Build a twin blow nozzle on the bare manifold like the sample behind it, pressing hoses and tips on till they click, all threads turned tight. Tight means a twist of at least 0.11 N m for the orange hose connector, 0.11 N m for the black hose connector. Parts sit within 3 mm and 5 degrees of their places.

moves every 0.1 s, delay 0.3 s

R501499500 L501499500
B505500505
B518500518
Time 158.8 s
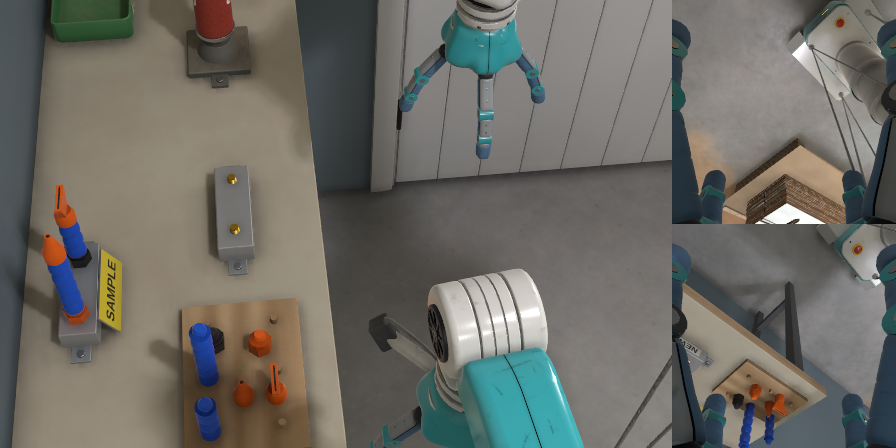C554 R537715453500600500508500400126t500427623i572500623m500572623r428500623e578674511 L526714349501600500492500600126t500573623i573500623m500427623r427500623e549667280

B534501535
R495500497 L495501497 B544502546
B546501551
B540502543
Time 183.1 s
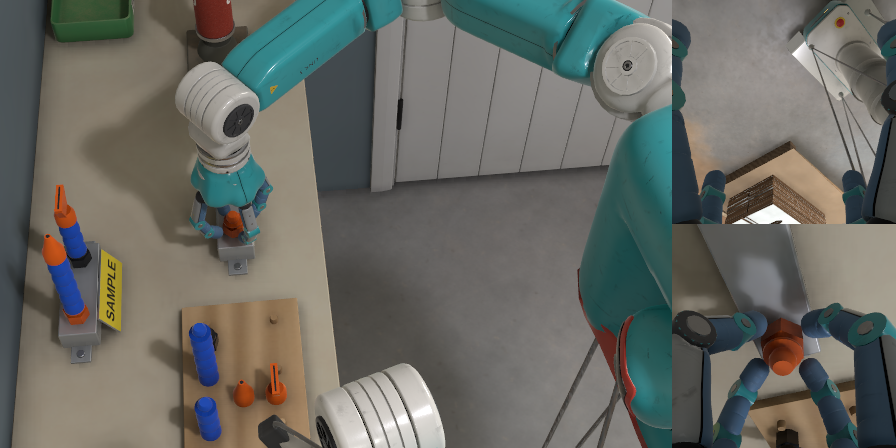C554 R467764447500600500564500423034t500477623i524500623m500524623r477500623e524702492 L507714330501600501475500597126t500573623i573500623m500427623r427500623e540667266

R501499500500442500500
R501498500499442500500
R500498500499441500500
R500499501500441500500
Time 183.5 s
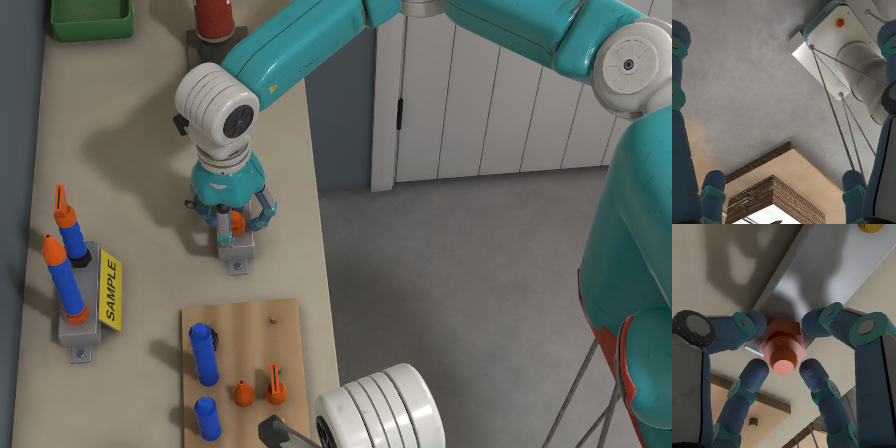C554 R467764447500600500599500488034t500476623i524500623m500524623r476500623e524701491 L507714330501600501475500597126t500573623i573500623m500427623r427500623e540667266

R501499501500441500500
R501498500500442500500
R501498500500442500500
R501499500499442500500
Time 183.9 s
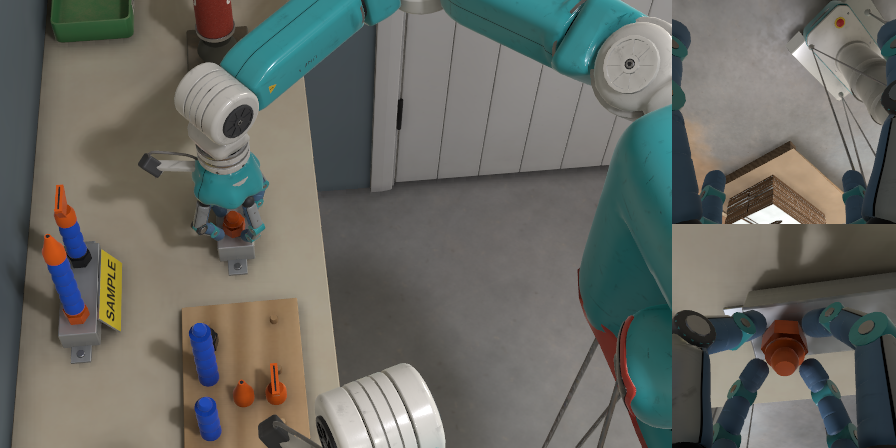C554 R467764447500600500565500576034t500476623i524500623m500524623r476500623e524700491 L507714330501600501475500597126t500573623i573500623m500427623r427500623e540667266

R501499500499442500500
R500498500500441500500
R501498500500442500500
R501499500500442500500
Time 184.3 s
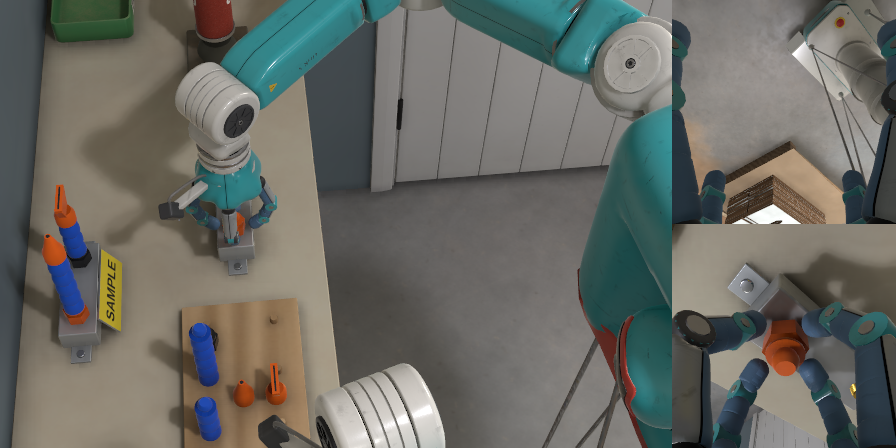C554 R467764447500600500496500600034t500476623i524500623m500524623r476500623e523698492 L507714330501600501475500597126t500573623i573500623m500427623r427500623e540667266

R501499501500442500500t500503500i497500500m500495500r504500500
R501498500500442500500t500504500i496500500r505500500
R501498500500445500500t500504500i496500500m500494500r505500500
R501499500500466499500t500504500i496500500m500494500r505500500
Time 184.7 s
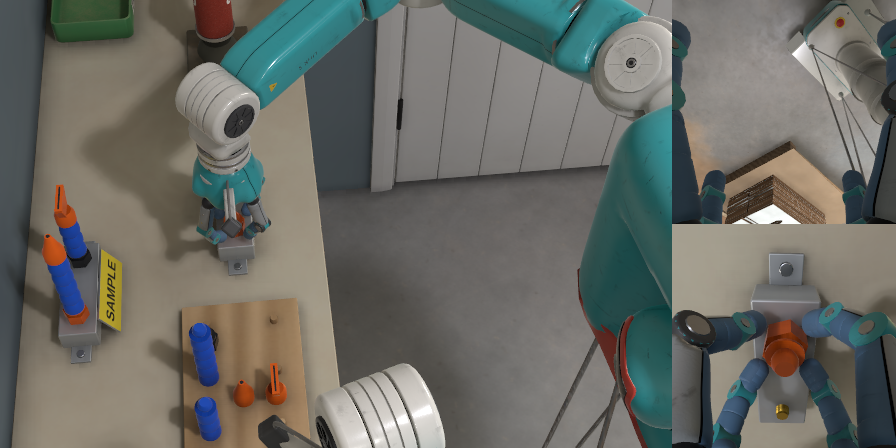C554 R467764447500600500415500553034t500476623i524500623m500524623r476500623e523697492 L507714330501600501475500597126t500573623i573500623m500427623r427500623e540667266

R500499500500487499500t500504500i496500500m500494500r500500499
Rt500504500i495500500m500499499r499500499
Rt500502499i496500498m500494497r506500498
R501499500500505501500t500508496i488500494m500485493r514500495
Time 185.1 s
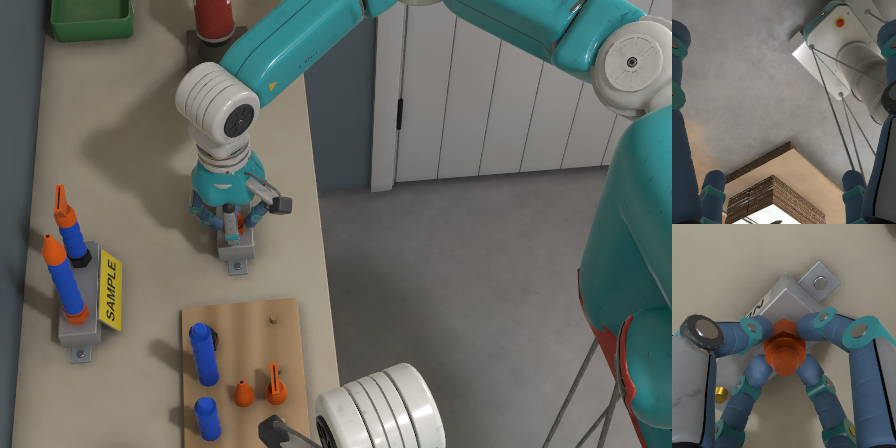C554 R467763447500600500400500493024t500481623i520500623m500519624r481500624e523696492 L507714330501600501475500597126t500573623i573500623m500427623r427500623e540667266

R501499500500525501500t500512494i484500491m500480490r519500492
R501499500500546500500
R501498500500556500500
R501498500500558500500r516500492
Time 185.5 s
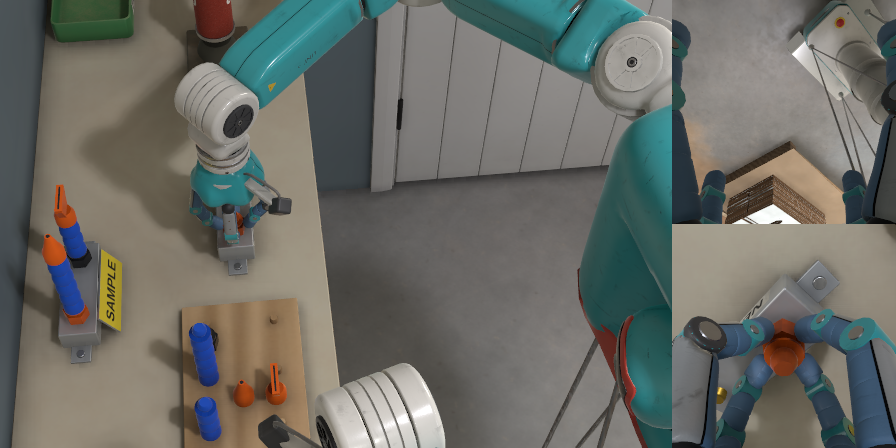C554 R467764447500600500400500499021t500483623i518500623m500517623r482500623e523697491 L507714330501600501475500597126t500573623i573500623m500427623r427500623e540667266

R501499500500559500500
R501498500500560501500
R501498500500559501500
R501499500500558500500
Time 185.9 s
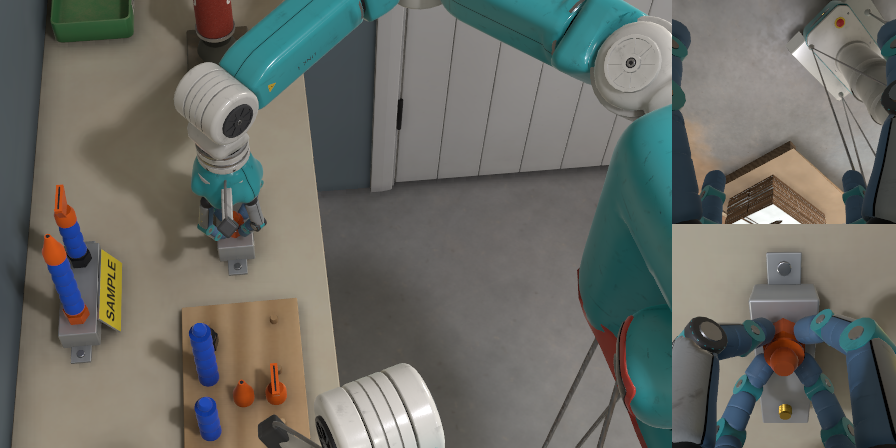C554 R467764447500600500431500572020t500483623i518500622m500517623r483500623e523698491 L507714330501600501475500597126t500573623i573500623m500427623r427500623e540667266

R501498500500559500500
R501498501501559500500
R501499501501560500500
R501499501500560500500
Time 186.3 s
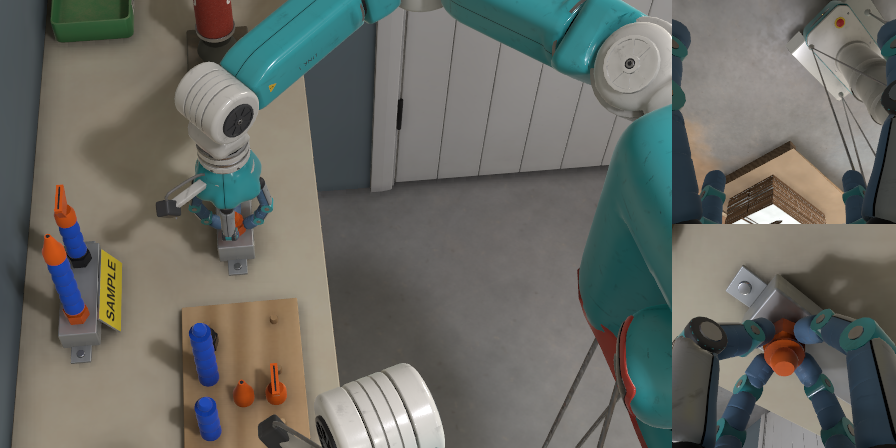C554 R467764447500600500511500599020t500483623i518500622m500517623r483500623e524699492 L507714330501600501475500597126t500573623i573500623m500427623r427500623e540667266

R501498501500559501500
R501498501501559500500t500511494m501482491
R501499501501559500500
R501499501501559500500
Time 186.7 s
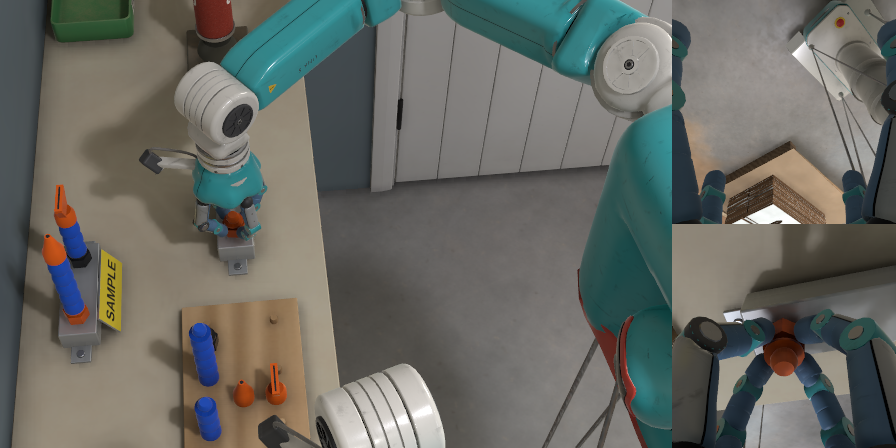C554 R467764447500600499584500555020t500483623i518500622m500517623r483500623e524700492 L507714330501600501475500597126t500573623i573500623m500427623r427500623e540667266

R502498501500560500500t500513493i482500491m501480489r519500490
R502498501500560500500t500514492i480500489m501478488r521500488
R502499500501558500500t500516491i478500487m501476486r523500486
R502498500501558500500i479500488m501476486
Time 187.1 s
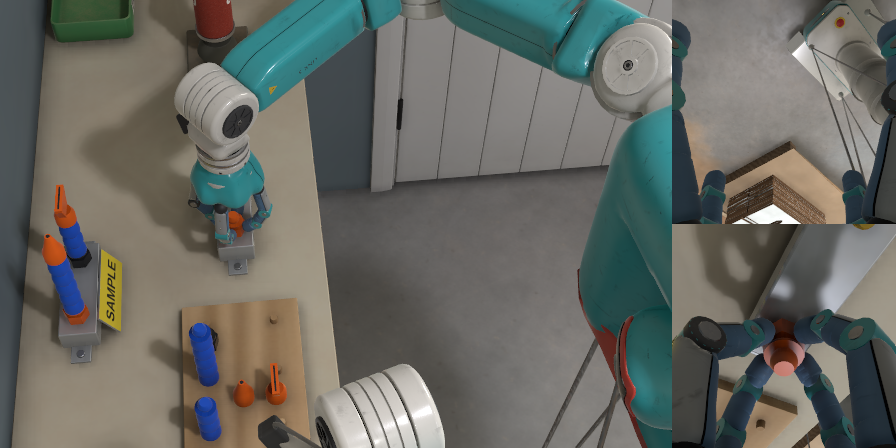C554 R467764447500600500596500471020t500483623i518500622m500517623r483500623e524702491 L507714330501600501475500597126t500573623i573500623m500427623r427500623e540667266

R502498500500559500500m501476486
R502498500500559500500m501476486
R502498500500559500500m501476486
R502498500501555500500t500512494i483500492m501482491r518500491
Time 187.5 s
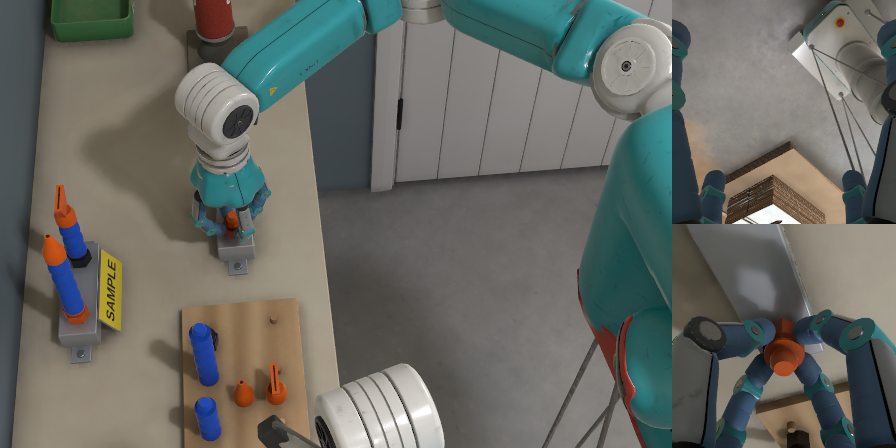C554 R467764447500600500539500408020t500483622i517500622m500517623r483500622e525703491 L507714330501600501475500597126t500573623i573500623m500427623r427500623e540667266

R502498500500534500500t500504498i494500497m500493497r506500497
R502498500500511500500t500499500i501500500m500501500r499500500
R502498500500500500500t500498500i502500500m500502500r498500500
R501499500500494500500t500497500i503500500m500503500r498500500
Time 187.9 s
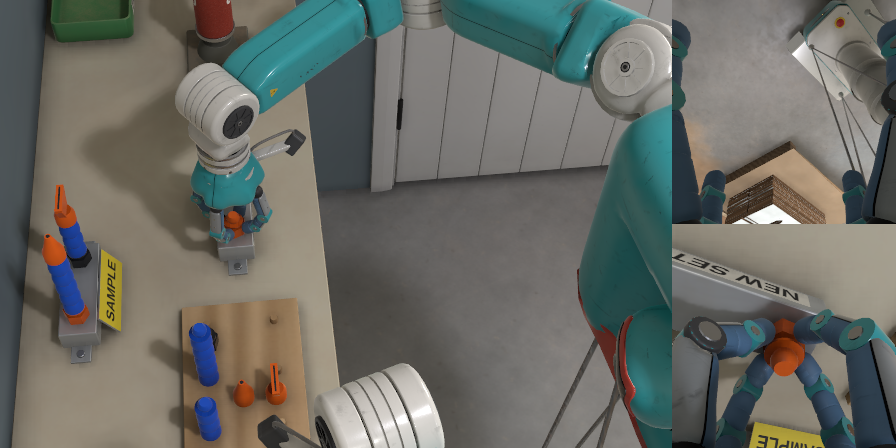C554 R467764447500600500461500408020t500483622i518500622m500517623r483500623e525705491 L507714330501600501475500597126t500573623i573500623m500427623r427500623e540667266

R501499500500474500500t500496500i504500500m500503500r497500500
R501498500500454500500i503500500
R501498500500445500500
R501499500500443500500m500503499
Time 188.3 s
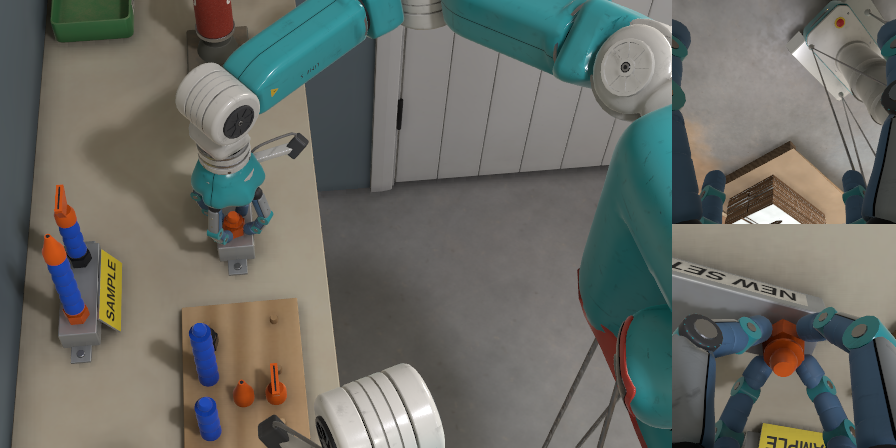C554 R467764447500600500465500406026t500480623i520500623m500520624r480500623e525706491 L507714330501600501475500597126t500573623i573500623m500427623r427500623e540667266

R501499500500443500500t500499500i501500500r499500500
R500498500499443500500r499500500
R500498500500443500500t500499500i501500500m500501500r499500500
R501498501500443500500r499500500
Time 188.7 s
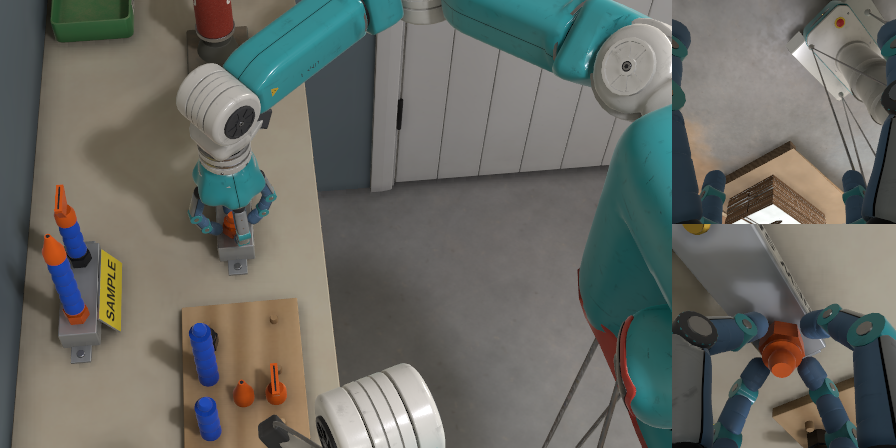C554 R467764447500600500544500410031t500478623i523500623m500523623r477500623e525704491 L507714330501600501475500597126t500573623i573500623m500427623r427500623e540667266

R501499500500443500500
R501499500500443500500
R501498500500443500500t500499500
R501498500500442500500
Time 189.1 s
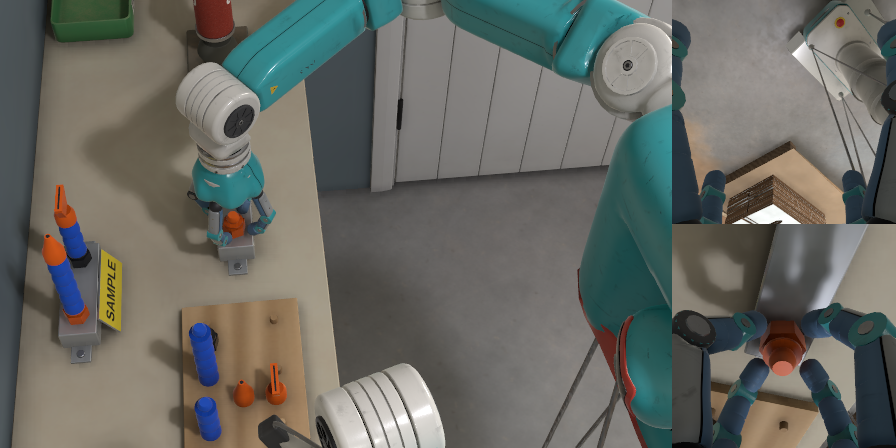C554 R467764447500600500593500463034t500477623i523500623m500524623r477500623e524702492 L507714330501600501475500597126t500573623i573500623m500427623r427500623e540667266

R501499500500443500500
R500499501500443500500
R500498501500442499500
R501498500500442499500
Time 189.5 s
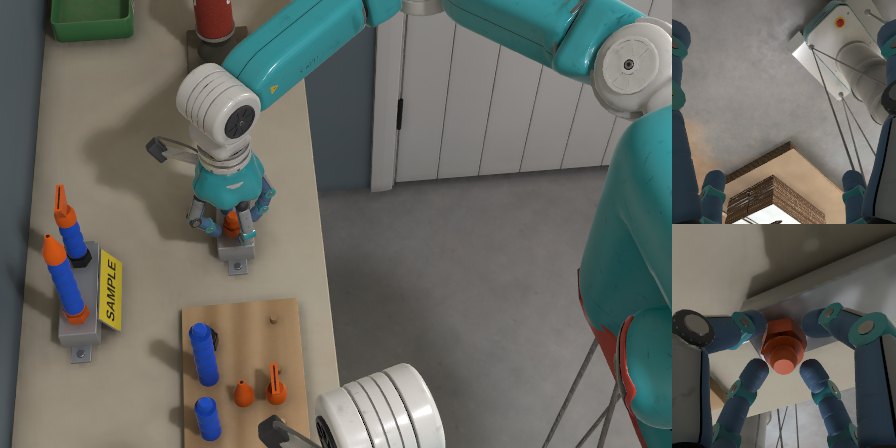C554 R467764447500600500589500546035t500476623i524500623m500524623r476500623e524700492 L507714330501600501475500597126t500573623i573500623m500427623r427500623e540667266

R501499500499443500500
R501499500499443500500
R501498500500443500500
R501498500500443500500t500503500i497500500m500496500r504500500
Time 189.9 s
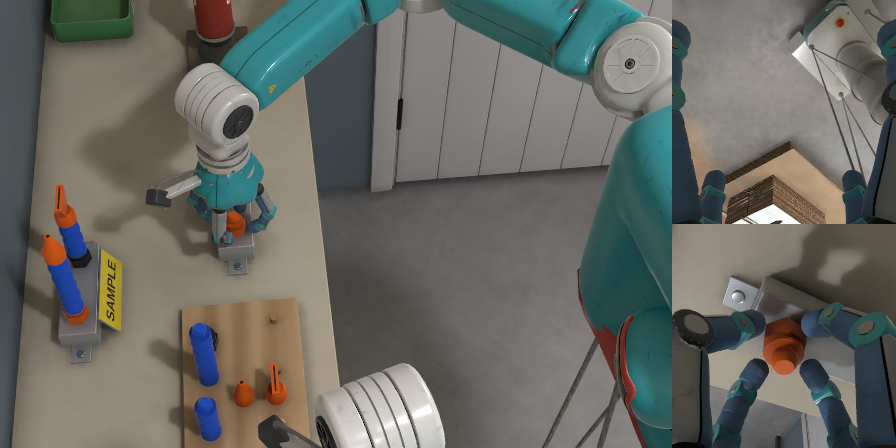C554 R467764447500600500514500599035t500476623i524500623m500524623r476500623e523699491 L507714330501600501475500597126t500573623i573500623m500427623r427500623e540667266

R501499500500443500500t500504500i496500500m500495500r505500500
R501499500500446500500r505500500
R501499500500466500500t500504500i496500500m500495500r505500500
Rt500504500i496500500m500500499r505500500
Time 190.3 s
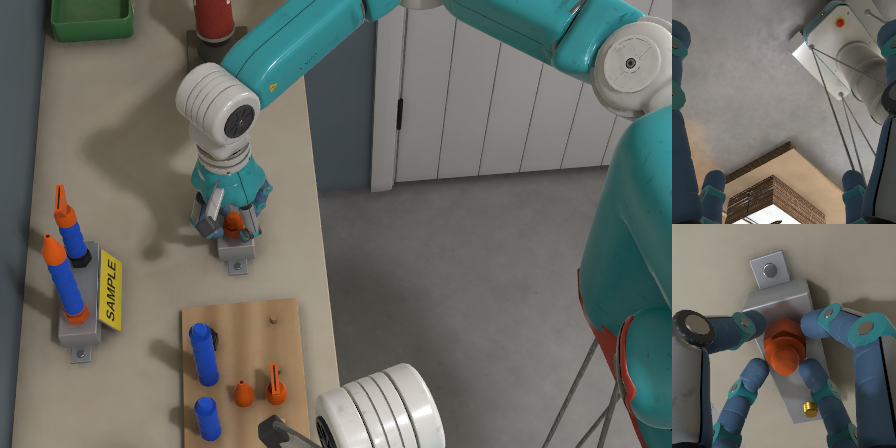C554 R467764447500600500435500576032t500477623i522500623m500523623r478500623e523698492 L507714330501600501475500597126t500573623i573500623m500427623r427500623e540667266

Rt500504501i496500501m500501500r505500500
R501498500t500499500i499500500m500498499r502500499
R500498500500504500500t500505497i490500495m500488496r511500495
R500499500500522500500t500512493i481500489m500479490r519500489
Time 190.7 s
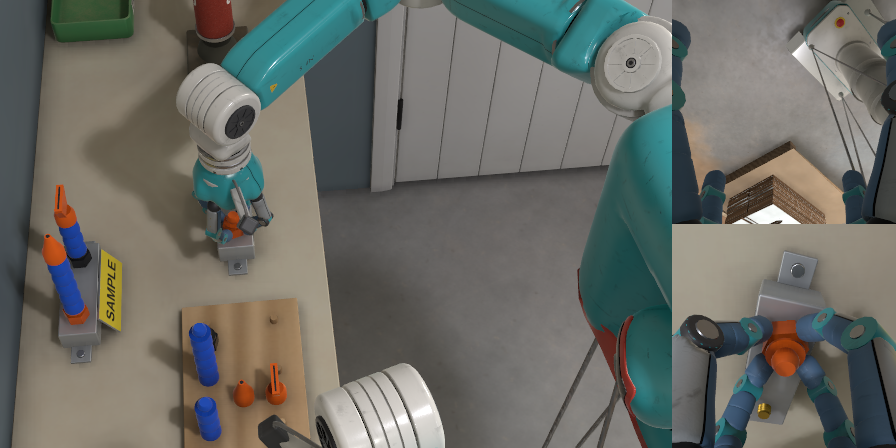C554 R467764447500600500410499544026t500481623i519500623m500521623r482500624e523697492 L507714330501600501475500597126t500573623i573500623m500427623r427500623e540667266

R501499500500542500500t500516491i476500485m500476487r524500485
R501498499500552500500i477500487r524500485
R501498499500554500500i478500487
R501498499500555501500
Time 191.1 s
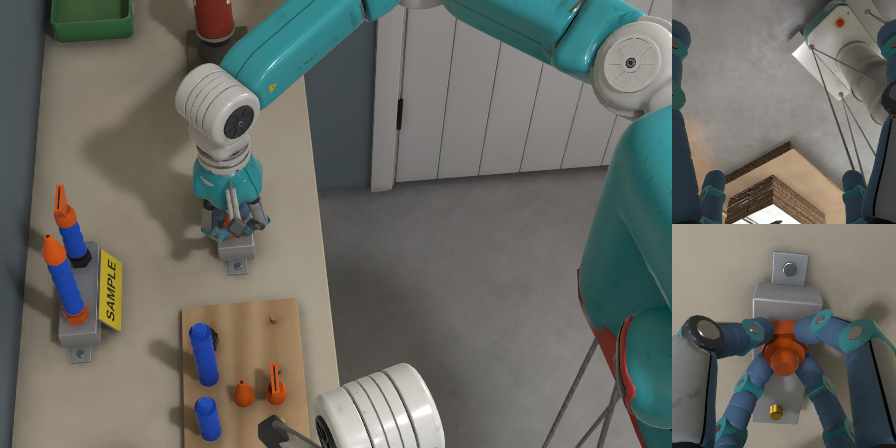C554 R467764447500600500422500563022t500483622i517500622m500518623r484500623e523698491 L507714330501600501475500597126t500573623i573500623m500427623r427500623e540667266

R501498499500555501500
R501498499500555500500
R500498499500555500500
R500498499500554500500
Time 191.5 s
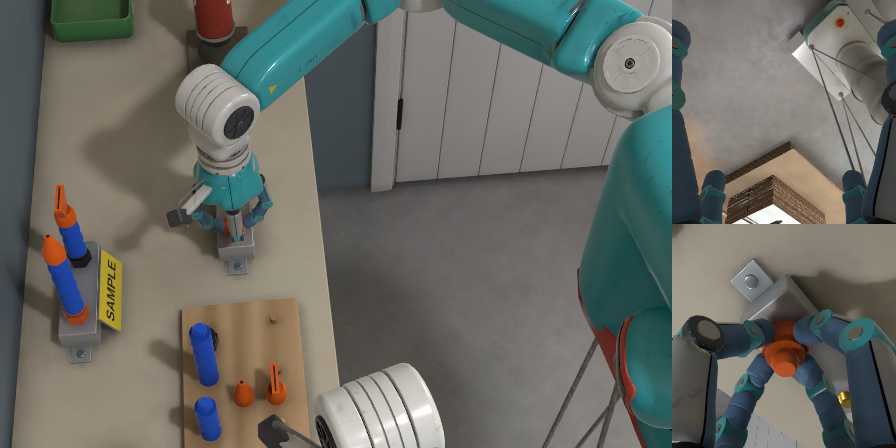C554 R467764447500600500491500600021t500483622i517500622m500518622r484500623e523699491 L507714330501600501475500597126t500573623i573500623m500427623r427500623e540667266

R500498500500554501500
R500498500500555501500
R500498500500555500500
R500498500500554500500
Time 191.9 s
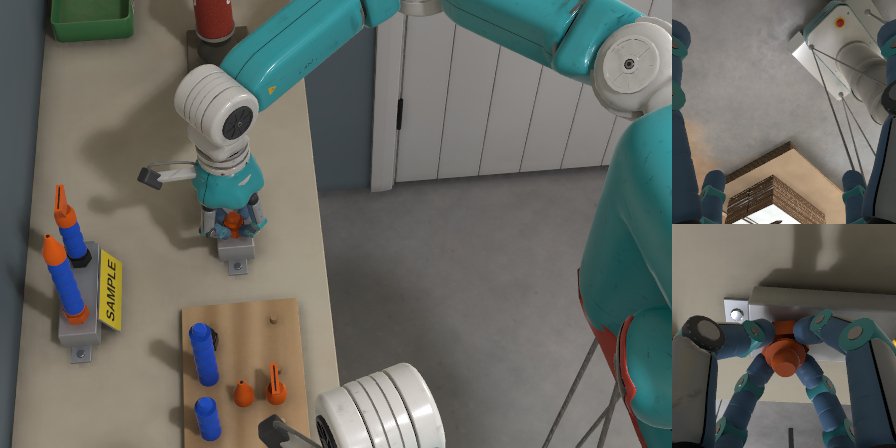C554 R467764447500600500566500575021t500483622i517500622m500518622r484500623e524700491 L507714330501600501475500597126t500573623i573500623m500427623r427500623e540667266

R500498500501555500500
R500498500501555500500
R500498501500555501500e500500500
R500498501500555501500t500514493i477499487r523499487
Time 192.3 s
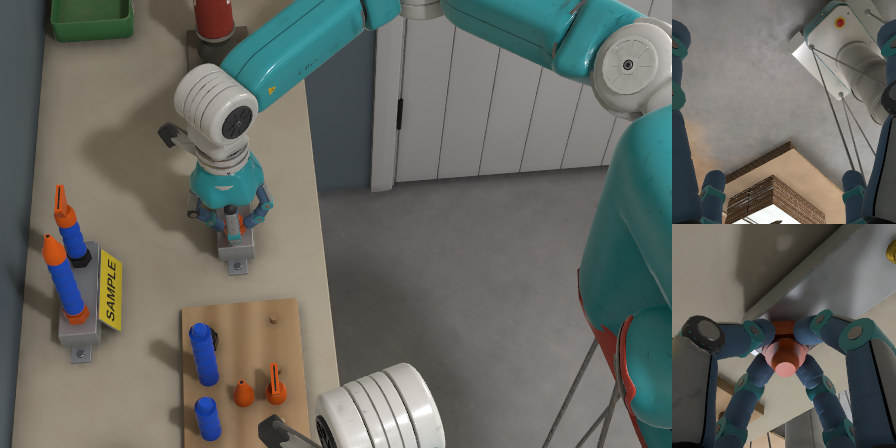C554 R467764447500600500600500504021t500483622i517500622m500518622r484500623e524702491 L507714330501600501475500597126t500573623i573500623m500427623r427500623e540667266

R500498501500554500500i478499487r523499487
R500498501500550500500i478499487r523499486
R501498501501546500500i477499487r523499486
R501498501501539500500i477498487r523498486
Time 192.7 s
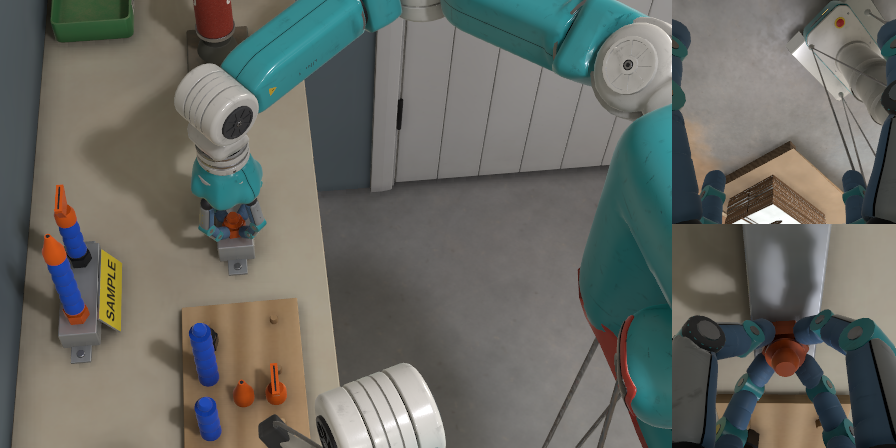C554 R467764447500600500572500430021t500483622i517500622m500518622r484500623e524702491 L507714330501600501475500597126t500573623i573500623m500427623r427500623e540667266

R501498501500531500500i478498487r523498486
R501498501500523500500i478498487r523498486
R501498501500516500500i478498487r523498486
R501498501500509500500i478498487r523498486
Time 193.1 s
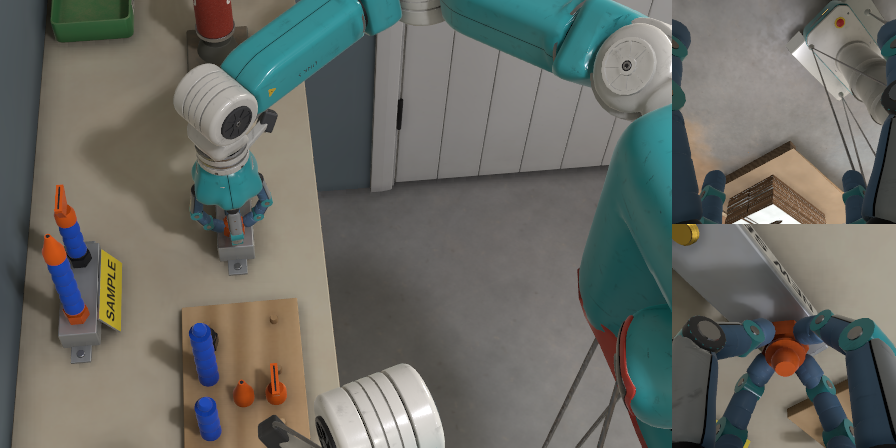C554 R467764447500600500522500402021t500483622i517500622m500518622r484500623e524704491 L507714330501600501475500597126t500573623i573500623m500427623r427500623e540667266

Ri478498487r523498486
Ri478498487r523498486
Ri478498487r523498486
Rt500511494i483498491m500482491r518498490
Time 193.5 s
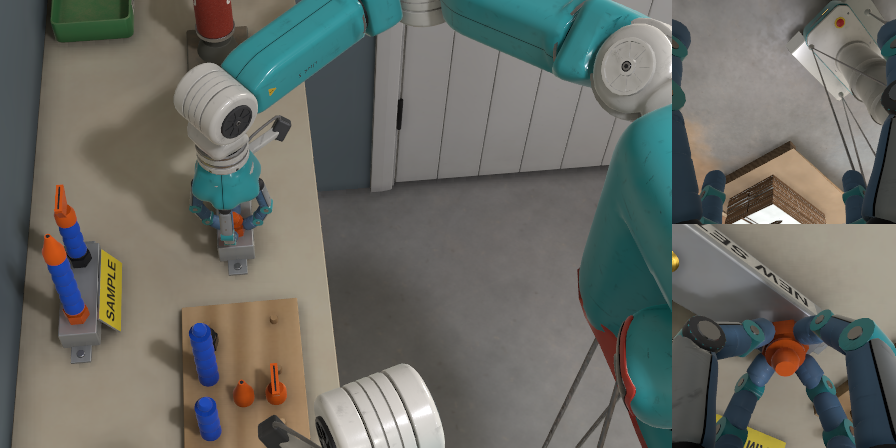C554 R467764447500600500497500400022t500483622i517500622m500518623r484500623e525704491 L507714330501600501475500597126t500573623i573500623m500427623r427500623e540667266

R501499501t500504498i494499497m500494497r506499497
Rt500499500i501500500m500501500r499500500
R501500501t500498500i502500500m500502500r498500500
R501499501500500500500t500497500i503500500m500502500r497500500
R501493500500495500500t500496500i504500500m500503500r496500500
R501485500499487500500t500494500i506500500m500506500r492500500
R500474500498475501500t500495501
R500467500497464501500t500496501m500503500
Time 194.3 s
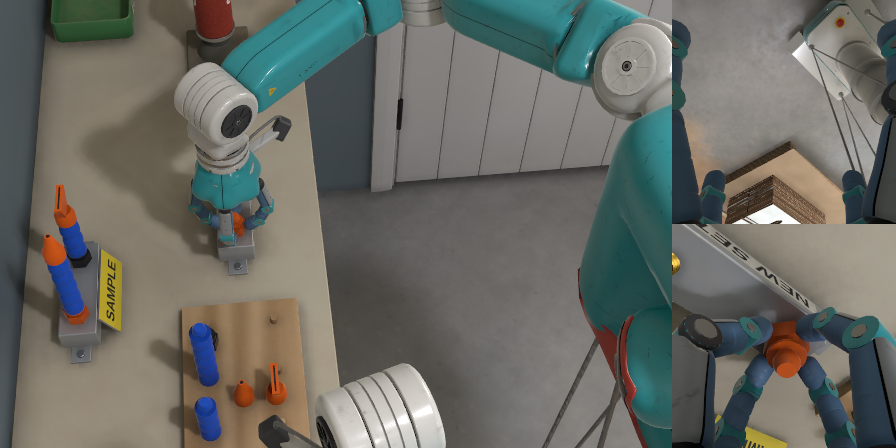C554 R467764448500600500497500400027t500481622i520500623m500522623r482500623e525704491 L507714330501600501475500597126t500573623i573500623m500427623r427500623e540667266

R501469499497456501500i502500500
R500476497496451501500
R498487487496449502500
R496496476496449503500
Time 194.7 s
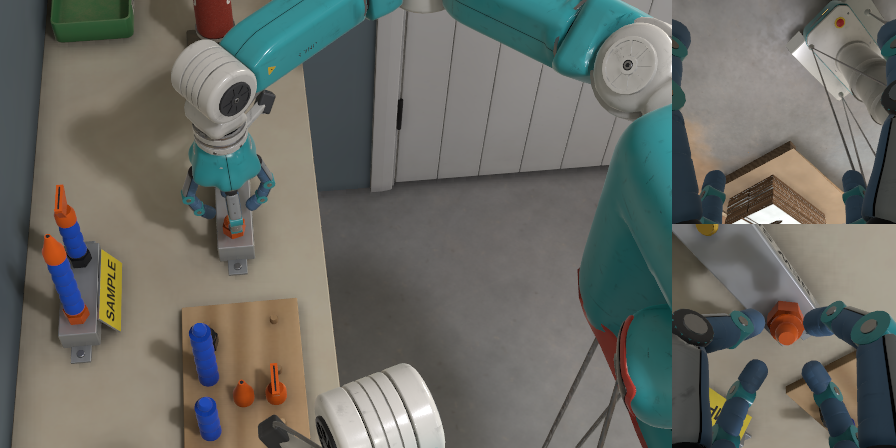C554 R467755448500600497531497405038t500475623i525500623m500527623r475500623e525699493 L507714330501600501475500597126t500573623i573500623m500427623r427500623e540667266

R495504462496448504500
R493507452496448504500
R492510449496449505500
R493511450495450506500
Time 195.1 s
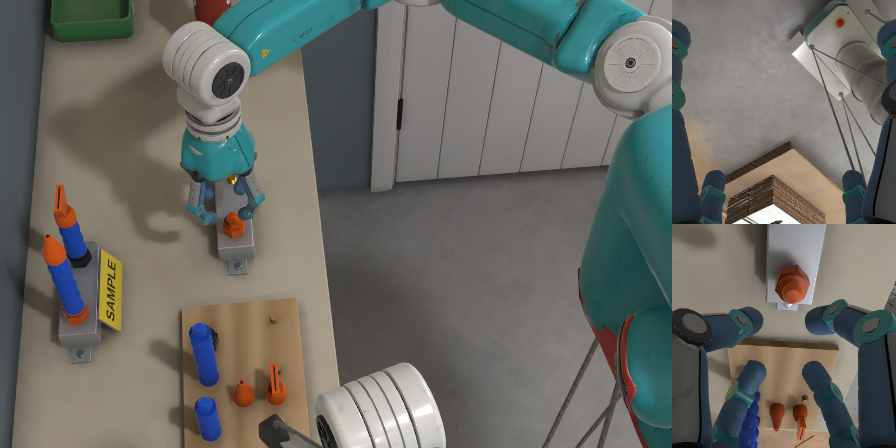C554 R466749442501600492587496451039t500474623i526500623m500527623r474500623e523698491 L507714330501600501475500597126t500573623i573500623m500427623r427500623e540667266

R494511458495453506500
R496509467496459506500
R498507478497471505500
R499505488498482503500
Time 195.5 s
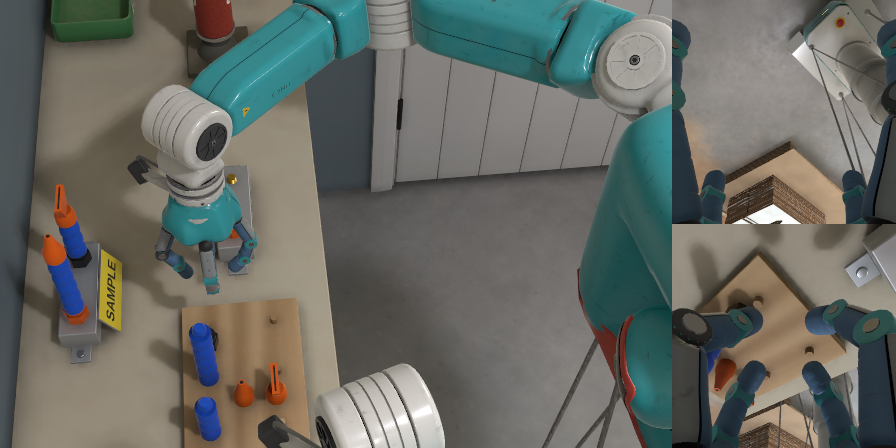C554 R462753421502599487597502525039t500474623i526500623m500527623r474500623e513704478 L507714330501600501475500597126t500573623i573500623m500427623r427500623e540667266

R500502496499491502500
hold
hold
hold
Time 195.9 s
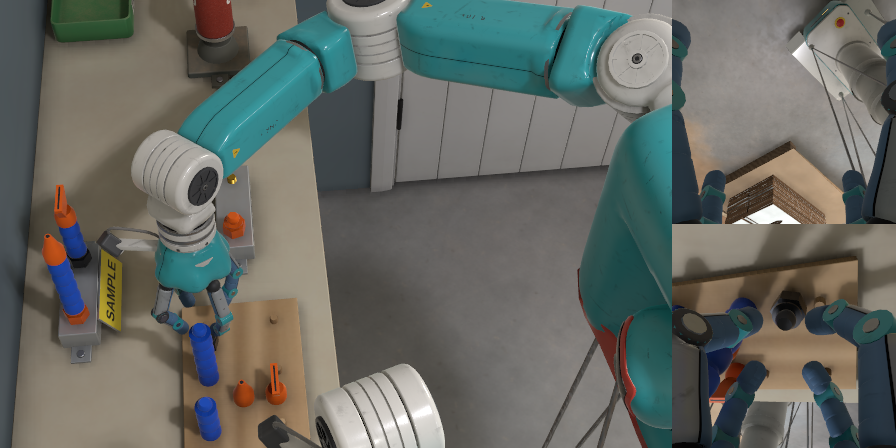C554 R460757410502599484575509565039t500474623i526500623m500527623r474500623e510706471 L507714330501600501475500597126t500573623i573500623m500427623r427500623e540667266

R501505500500501500500t500499500i501500500r499500500
R501513500
R502520500501501501500
R502521501t500505500i497500500m500496500r504500500
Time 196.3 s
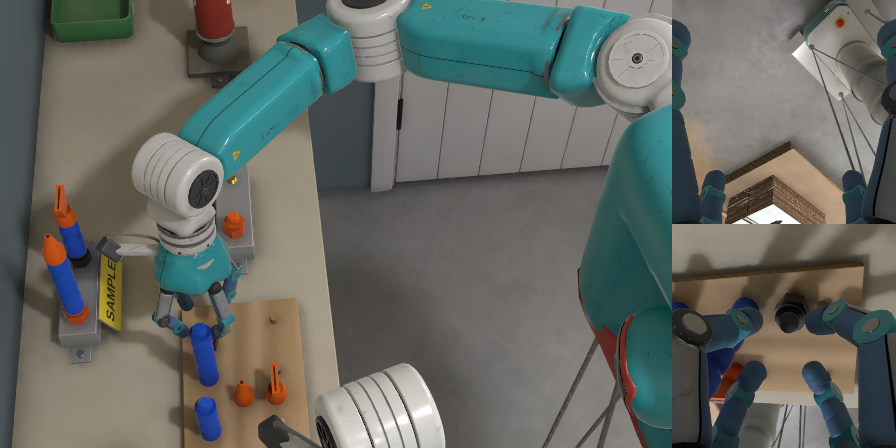C554 R460758410501599483573510567039t500474623i526500623m500527623r474500623e510707471 L507714330501600501475500597126t500573623i573500623m500427623r427500623e540667266

R502517500500501501500i496500500m500495500
R502511500t500505500m500495500r505500500
R501504500t500505500i496500500m500495500r505500500
Rt500505500i496500500m500495500r505500500
